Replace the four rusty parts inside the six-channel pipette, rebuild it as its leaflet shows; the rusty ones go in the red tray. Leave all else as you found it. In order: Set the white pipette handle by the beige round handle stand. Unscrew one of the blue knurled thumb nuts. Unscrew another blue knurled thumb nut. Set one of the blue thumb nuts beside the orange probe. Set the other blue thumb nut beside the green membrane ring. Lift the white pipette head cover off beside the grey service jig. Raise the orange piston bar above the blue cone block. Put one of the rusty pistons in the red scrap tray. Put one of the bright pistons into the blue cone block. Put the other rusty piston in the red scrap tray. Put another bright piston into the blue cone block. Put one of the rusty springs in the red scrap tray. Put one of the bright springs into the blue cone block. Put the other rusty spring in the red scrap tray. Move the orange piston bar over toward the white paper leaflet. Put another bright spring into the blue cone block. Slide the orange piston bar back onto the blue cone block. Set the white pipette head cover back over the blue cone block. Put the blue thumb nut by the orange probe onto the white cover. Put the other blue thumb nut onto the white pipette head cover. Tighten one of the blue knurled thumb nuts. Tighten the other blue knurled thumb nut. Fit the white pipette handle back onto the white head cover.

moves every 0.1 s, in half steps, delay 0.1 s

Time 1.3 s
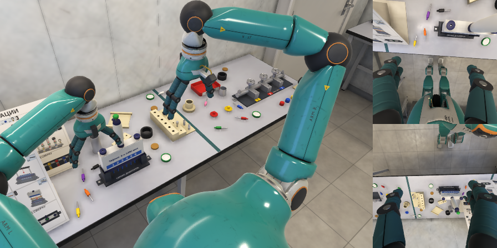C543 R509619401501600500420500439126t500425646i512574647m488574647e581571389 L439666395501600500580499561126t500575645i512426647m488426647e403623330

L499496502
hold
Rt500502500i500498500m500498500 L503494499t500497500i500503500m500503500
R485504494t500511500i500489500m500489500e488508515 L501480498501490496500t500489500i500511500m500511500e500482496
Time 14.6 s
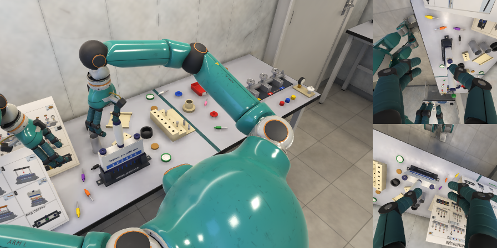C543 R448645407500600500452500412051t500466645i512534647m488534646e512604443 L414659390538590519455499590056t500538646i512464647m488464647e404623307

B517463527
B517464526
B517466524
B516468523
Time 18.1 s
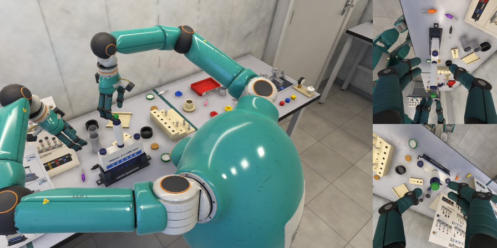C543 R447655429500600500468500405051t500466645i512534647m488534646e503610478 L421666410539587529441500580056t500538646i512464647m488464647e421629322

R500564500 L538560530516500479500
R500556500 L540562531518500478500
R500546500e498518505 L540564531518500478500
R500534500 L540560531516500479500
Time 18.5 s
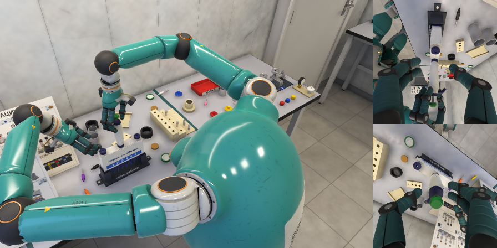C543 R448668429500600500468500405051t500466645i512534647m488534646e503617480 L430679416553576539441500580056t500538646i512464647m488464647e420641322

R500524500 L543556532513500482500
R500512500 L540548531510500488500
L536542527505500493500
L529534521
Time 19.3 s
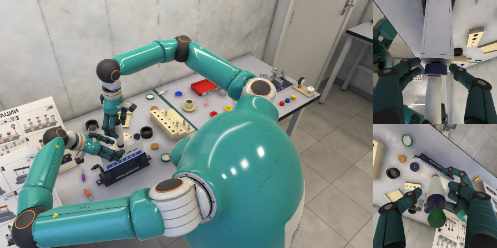C543 R448672429500600500468500405051t500466645i512534647m488534646e503618480 L445696427561564546441500580056t500537646i512464647m488464647e422654327

hold
L500500500
hold
Rt500504501i500495500m500496501 Lt500496500i500504500m500504500
Lt500495500i500505500m500505500
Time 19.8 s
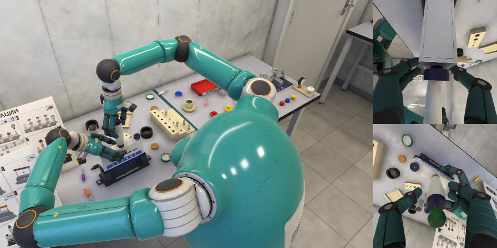C543 R448672429500600500468500405048t500467646i512532647m488532647e503618480 L445696427561564546440500580053t500536646i512466647m488466647e422655327

Rt500505500i500495500m500495500 Lt500495500i500505500m500505500
Rt500506500i500494500m500495500 Lt500494500i500505500m500505500
Rt500506500i500494500m500494500 Lt500494500i500505500m500505500
Rt500505500i500494500m500495500 Lt500494500i500505500m500505500
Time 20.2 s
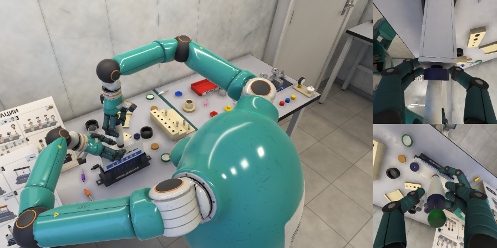C543 R448672429500600500468500405036t500473646i512526647m488527647e503618480 L445696427561564546441500580041t500530646i512471647m488471647e422655327

Rt500506500i500494500m500495500 Lt500494500i500505500m500505500
Rt500506500i500494500m500495500 Lt500494500i500505500m500505500
Rt500505500i500494500m500495500 Lt500494500i500505500m500505500
Rt500501500i500500499m500495500 Lt500497500i500505500m500505500
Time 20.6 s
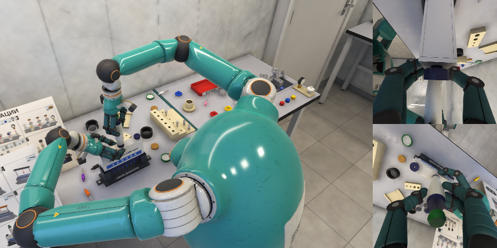C543 R448672429500600500468500405026t500478646i512522647m488521647e503618480 L445696427561564546440500580029t500524646i512477647m488477647e422655327

Rt500508497i500493497m500495498 Lt500498499i500501500m500501500
Rt500522491i500483494m500485495 Lt500485494i500510496m500510496
Rt500532483i500474490m500476490 Lt500471487i500520492m500521492
Rt500526487i500479492m500480492 Lt500463480i500528488m500528488
Rt500525488i500478492
hold
Lm500528488
Li500528488
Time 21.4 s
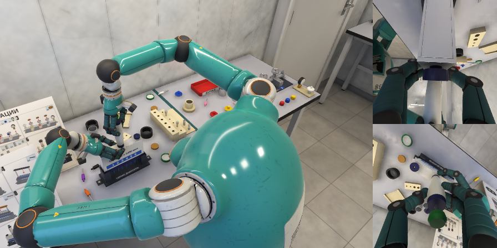C543 R448672429500600500468500405022t500481645i512521647m488520646e503618480 L445696428561564546441500580025t500521645i512478646m488478646e422655327

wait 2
R500496500 L500500500
R500492500 L500502500
R500486500t500526487i500477491m500479491
R500482500t500530485i500474490m500476490 L499506498
R500480500t500533482i500472488m500473488
R500486500t500534481i500471487m500472488 L500508500
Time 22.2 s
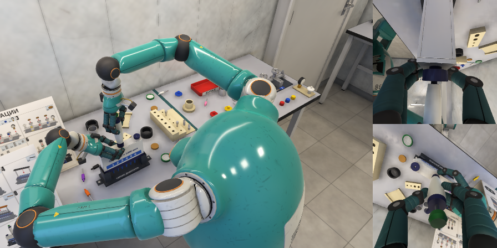C543 R448669429500600500468500405022t500481645i512520647m488520646e503617480 L445696428561564546441500580025t500521645i512478646m488478646e422655327

R500488500
R500484500 L499510498
R500482500
R500482500
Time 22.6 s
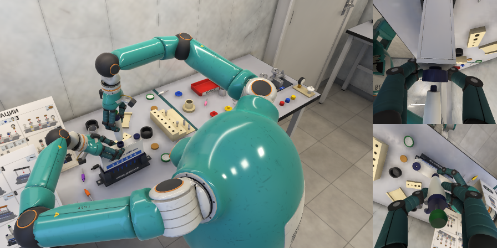C543 R448666429500600500468500405022t500481645i512520647m488520646e503615480 L445696428562564546441500580025t500521645i512478646m488478646e422655327

hold
R498496501
hold
hold
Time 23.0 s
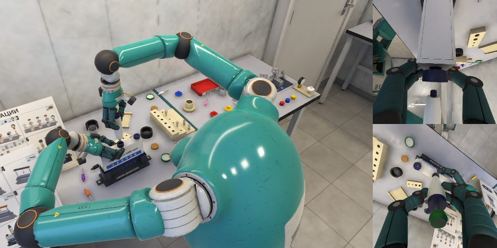C543 R448665429500600500468500405022t500481645i512520647m488520646e503615479 L445696428562564546441500580025t500521645i512478646m488478646e422655327

R503486505 L501506497t500473488i500522492m500522492
R510474515 L501502497t500490497i500508498m500508498
R518470531 L500500500t500501500i500499500m500499500
R527476545 L499500498t500502500i500498500m500498500
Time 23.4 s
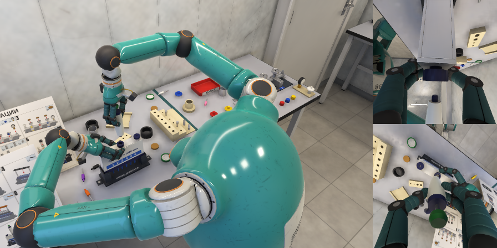C543 R450660434500600500468500405022t500481645i512520647m488520646e506613482 L445696428562564546441500580029t500523645i512477646m488477647e422655327

R537494560500502500500e547494546 L489490492t500502500i500497500m500497500
R545510571 L479476484t500503500i500496500m500496500
R549518580499502498500 L469464478502504504500t500513500i500489500m500489500
R551524584 L467464474504508509500i500489500m500489500
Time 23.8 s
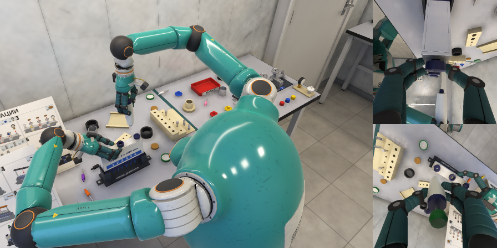C543 R460662450500600500466500406022t500481645i512520647m488520646e518614494 L440691424561565545442498582044t500531646i512470647m488470647e422652325

R552522586500502500500 L475470481513522521500i500492500
R552524586 L488480490520534535500
R552524586502502499500e579508541 L496486496521542541500
R552524586e580506534 L496488496518544540500
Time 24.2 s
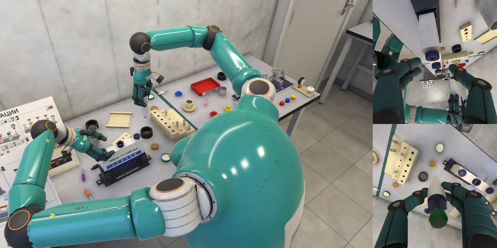C543 R472667470500600500465500406022t500481645i512520647m488520646e535617505 L437687421554574540469474591055t500537645i512465647m488464646e421648324

R552524586499502498500e580510529 L496490496517546538500
R552524586500504500500e581508524 L496488497519546538500
R554526585 L497492499516548537500
R551522584502502499500 L496488497513550536500
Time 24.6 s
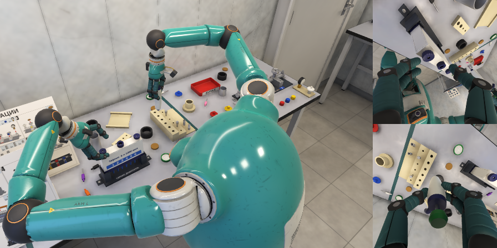C543 R482672486500600500464500407022t500481645i512520647m488520646e553619510 L435685420545583533506460591055t500537645i512464647m488464646e420644327

R552524586 L496490497513550534500
R552526586500502500500 L496492497512550532500
R551524584500504500500 L499490498509552531500
R551524584 L499490498506554530500e499476521
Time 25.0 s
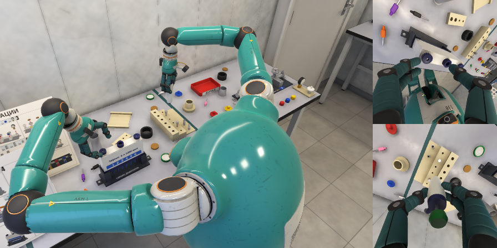C543 R495678507500600500461500408022t500481645i512520647m488520646e568621511 L434682420533591524555460573055t500537645i512464647m488464646e420641331

R552524586 L499490498506556530500
R551524584500502500500 L497490499505556529500
R548524579 L499492498502556526500
R543522572502502499500 L499490498500556527500
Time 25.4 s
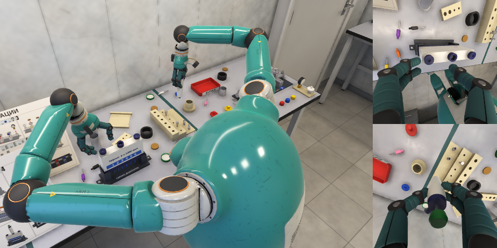C543 R505683523500600499461499408022t500481645i512520647m488520646e579621510 L434680419523596517585472545055t500537645i512464647m488464646e420637336

R537522560 L497488499499558525500
R529524548e516498496 L497488499497558521500
R519526533 L499488498495558521500
R509524518t500533481m500472487 L499488498493558521500
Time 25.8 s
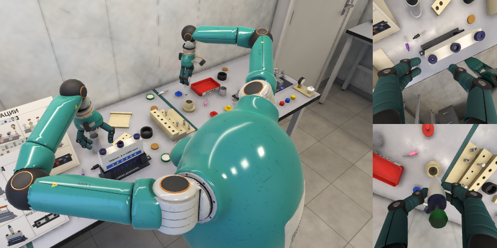C543 R511688534500600500460500408022t500481645i512520647m488520646e582622510 L433678419511599507599489504055t500537645i512464647m488464646e420633341

R504514507 L500486500492558520500
L501488502490556516500
L502492504493534508500
L501498502
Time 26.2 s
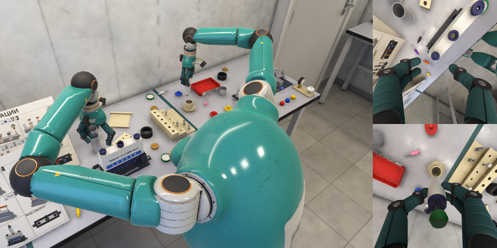C543 R512690535500600500460500408022t500481645i512520647m488520646e582622510 L433675419500600500595500468055t500537645i512464647m488464646e421630346

L500500500500502500500
hold
hold
hold
R508512494498500501500 Lt500492500i500508500m500508500
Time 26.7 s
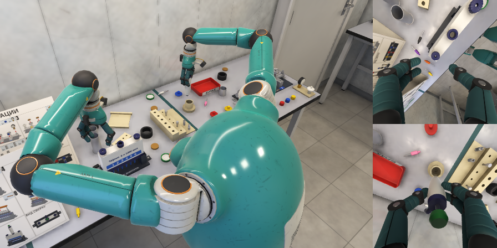C543 R512690535500600500460500408022t500481645i512520647m488520646e582622510 L433675419500600500594500467055t500537645i512464647m488464646e421630346

R515524490 Lt500488500i500512500m500512500
R515534490498500501500 Lt500488500i500512500m500512500
R512540492497500499500 Lt500496499i500503499m500503499
R507546496497500499500 Lt500485495i500512497m500512497
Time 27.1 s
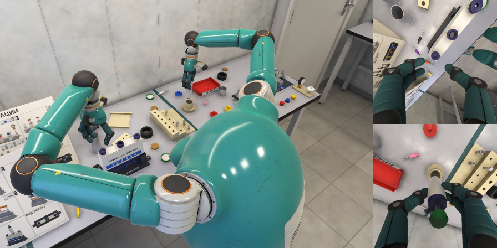C543 R514696533500600499460499408022t500481645i512520647m488520646e584623510 L433675419500600500594500467033t500526646i512475647m488475647e421630346

R502548499 Lt500497500i500502500m500502500
R498544501 Lt500487496i500510498m500510498
R500538500 Lt500504502i500499501m500499501
R500530500 Lt500494499i500505499m500505499
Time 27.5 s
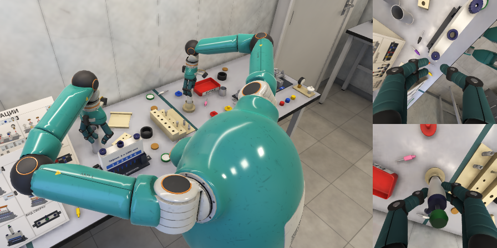C543 R515706533500600498460498408022t500481645i512520647m488520646e583627511 L433675419500600500594500467017t500516643i512482645m488482645e421630346

R500522500 Lt500506503i500496502m500497502
R500512500
hold
L500502500
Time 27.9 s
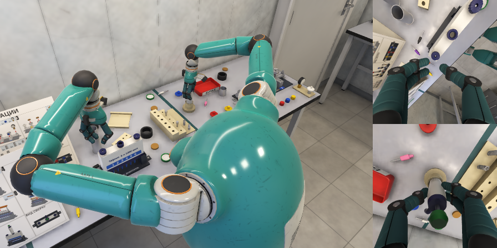C543 R515709533500600498460498408022t500481645i512520646m488520646e582628511 L433675419500600500594500467023t500520645i512480647m488480647e421630346

Lm500499500
Rt500525488i500477491m500478491 Lt500501500
Rt500509497i500492498m500492498
Rt500499500i500501500m500501500
R500504500t500498500i500502500m500502500
R500502500t500498500i500503500m500503500
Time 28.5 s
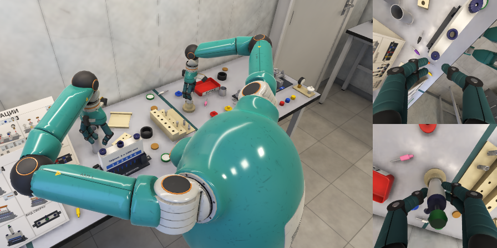C543 R515709533500600498460498408026t500479645i512522647m488522646e582628511 L433676419500600500594500467026t500522646i512479647m488479647e421630346

R500488500t500497500i500504500m500504500
R500468500t500487500i500512500m500512500
R500448500i500510500m500510500
R499436498
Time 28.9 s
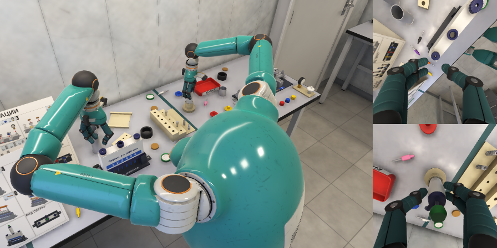C543 R515703533500600498460498408045t500469645i512531647m488531647e583626510 L433675419500600500594500467026t500522646i512479647m488479647e421630346

R496424493500502500500
R492418484500504500500
R478430460500514500500e494472496
R461450432500524500500e480482501
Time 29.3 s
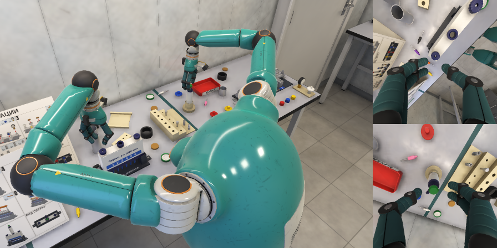C543 R513688530500600498457498410051t500465645i512534647m488534647e584620509 L433675419500600500594500467026t500522646i512479647m488479647e421630346

R452468417499532498500
R450480413499536498500
R449484412500540500500
R449484412500544500500
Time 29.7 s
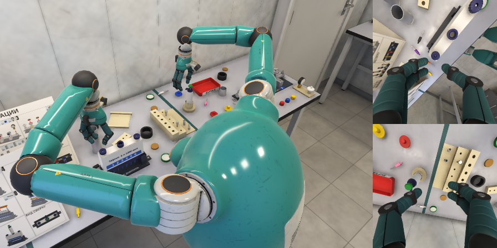C543 R503682512500600499437499423051t500465645i512534647m488534647e577620511 L433676419500600500594500467026t500522646i512479647m488479647e421630346

R449484412500546500500
R448486410499548498500e435496504
R448486410497550499500
R449484412500552500500
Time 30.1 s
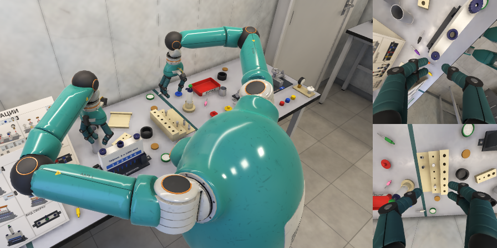C543 R490678490500600499411500454051t500465645i512534647m488534647e562620511 L433676419500600500594500467026t500522646i512479647m488479647e421630346

R449484412500552500500
R448484410498552501500
R449484412498550501500
R449484412500548500500e414486472
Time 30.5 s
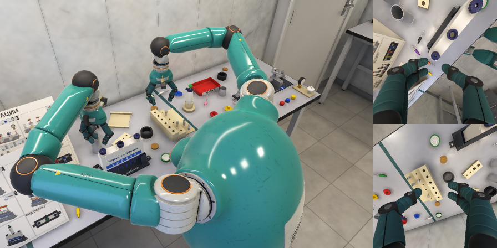C543 R480674472500600499401500486051t500465645i512534647m488534647e544619508 L433675419500600500594500467026t500522646i512479647m488479647e421630346

R448486410500544500500e415482464
R448484410500540500500
R453488416500536500500
R457492423501530502500
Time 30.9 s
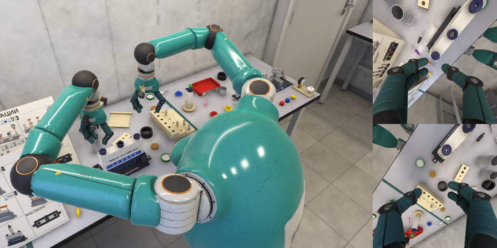C543 R469671453501600500402501518051t500465645i512534647m488534647e525616499 L433676419500600500594500467026t500522646i512479647m488479647e421630346

R464504437499522503500
R471518452498516501500
R482526473
R492528488500502500500
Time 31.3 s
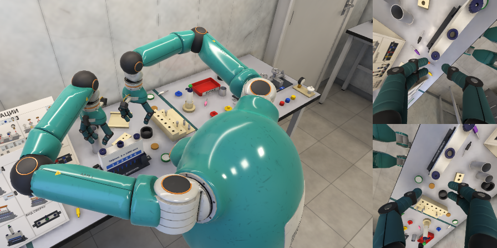C543 R462673440500600500405500533051t500465645i512534647m488534647e515617492 L433676419500600500594500467026t500522646i512479647m488479647e421630346

R498518496
hold
hold
hold
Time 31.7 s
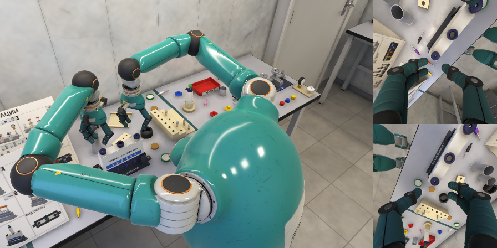C543 R462676439500600500406500533051t500465645i512534647m488534647e514618492 L433675419500600500594500467026t500522646i512479647m488479647e421630346

hold
R503514501t500508501i500491500m500492500 L503514501
R503528501t500511501i500488500m500488500 L505528502
R502538499t500511500i500489500m500489500 L506538504
R502540499t500505499i500496499m500496499e499514503 L504540503
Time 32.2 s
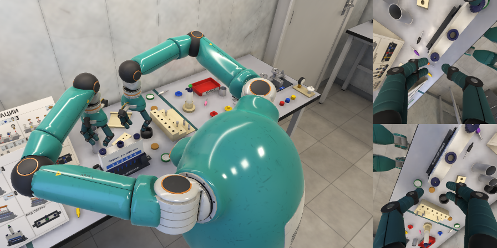C543 R462680439500600500406500533035t500473646i512526647m488526647e514621493 L434679419500600500594500467026t500522646i512479647m488479647e421633346

R502538499t500503500i500497500m500497500 L502540499
R500534500t500505499i500496499m500497499 L500536500
R500528500t500510497i500492498m500492498 L500528500
R500520500t500502500i500498500m500499500 L500520500
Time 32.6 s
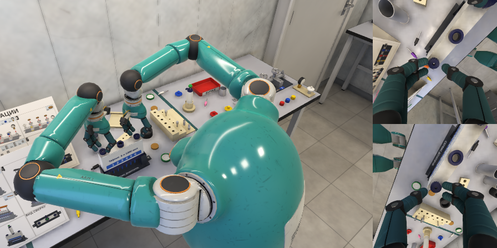C543 R462689439500600500406500533021t500481644i512519646m488520646e514624493 L434688419500600500594500467026t500522646i512479647m488479647e421637346

R500512500t500497501i500502501 L500512500
Rt500494502
Rt500497501
hold
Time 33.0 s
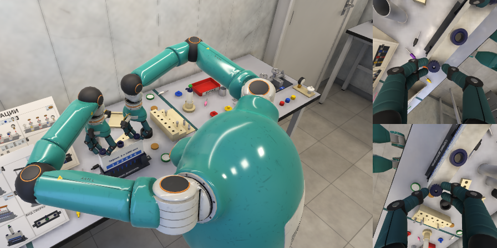C543 R462690439500600500406500533025t500478646i512521647m488520646e514625493 L434690419500600500594500467026t500522646i512479647m488479647e421638346

Rt500504500i500496500m500497501 Lt500495500i500505500m500505500
Rt500505500i500495500m500496501 Li500506500
Rt500505500i500495500m500495500 L500500500500498500500t500495500m500505500
Rt500505500i500495500m500494500 Lt500494500i500501500m500506500
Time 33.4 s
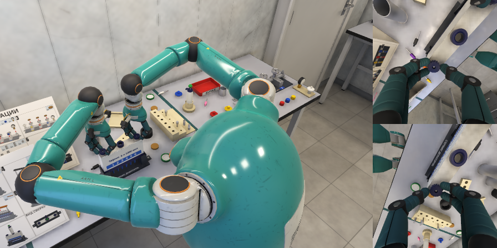C543 R462690439500600500406500533018t500482646i512517647m488518647e514625493 L434690419500600500595500467018t500518646i512483647m488483647e421638346

R500500500500496500500t500501500i500499500m500499500 L500500500500498500500t500499500m500506500
R500500500500488500500t500506497i500495498m500495498 L500500500500490500500t500496498i500505498m500503498
R500500500500478500500t500512495i500490496m500490496 L500500500500476500500t500490496i500510497m500507497
R501500502500452500500t500517493i500487495m500487495 L501500502501452502500t500487494i500511496m500508496
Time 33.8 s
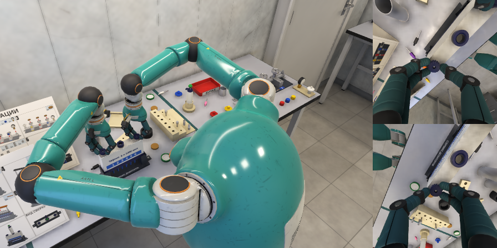C543 R462690439500600500403500524016t500483645i512516647m488516647e514625493 L434690419500600500597500476016t500517646i512484647m488485647e421638346

R501498502500428500500t500516493 L501500502501428502500
R501498502500418500500i500487495 L501500502500418500500m500509497
R498500501500422500500e500498500 L499498503500422500500
R500500500500452500500 L498498501500452500500t500488496i500510497
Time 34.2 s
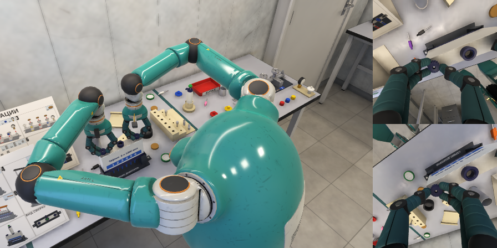C543 R462690440500600500405500468014t500484645i512516646m488515647e514626494 L434690420500600500595500532015t500516645i512484647m488485647e421638346

R500498500500484500500 L500500500500484500500t500487495
Li500511496m500510496
hold
R500500500500496500500 L500500500500496500500t500486494
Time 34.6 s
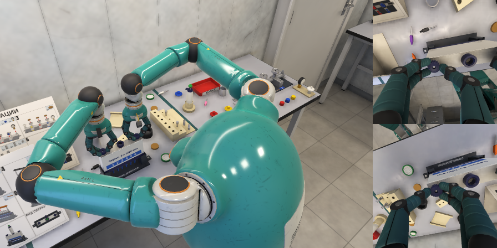C543 R462690440500600500408500461014t500484645i512516646m488515647e514626494 L434690420500600500592500539014t500517645i512484647m488485646e421638346

R500498500500478500500 L500498500500476500500
R500498500500452500500 L500498500500452500500t500485494i500512496m500510496
R500500500502422499500 L498500501501422502500m500511496
R499500503502398499500 L498500501501398502500
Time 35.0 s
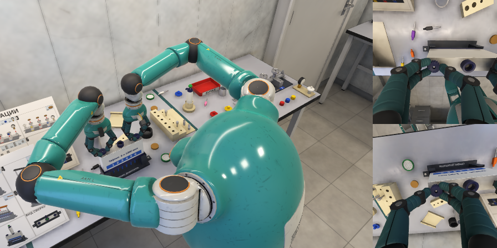C543 R462690440500600500427500432014t500484645i512516646m488515647e514627494 L434690420500600500573500569014t500516645i512485647m488485646e421638346

R499500503500388500500e500502500 L498498501500388500500
R498498501500386500500 L498500501500386500500t500484494
R498498501502384499500 L498500501501384502500t500483493i500513495m500512495
R500500500502384499500 L497498499501384502500
